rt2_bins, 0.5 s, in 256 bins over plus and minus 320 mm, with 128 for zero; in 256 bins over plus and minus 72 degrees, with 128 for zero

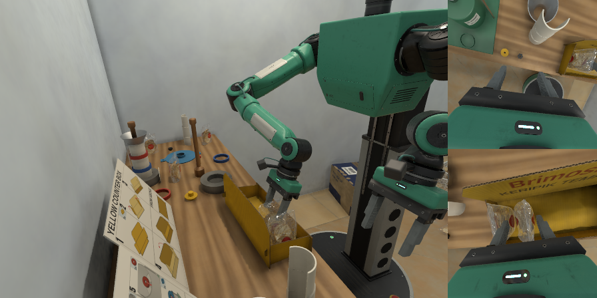R 491 132 118, 37 2 -93, 6 -100 0, 60. L 415 440 257, 30 1 -95, 5 -100 0, 69. Base. Camera 796 700 621, -25 -88 -40, -95 30 -8

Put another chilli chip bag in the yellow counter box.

0 130 100 162 128 128 109 115 128 128 128 128 128 128 96 128 128 128
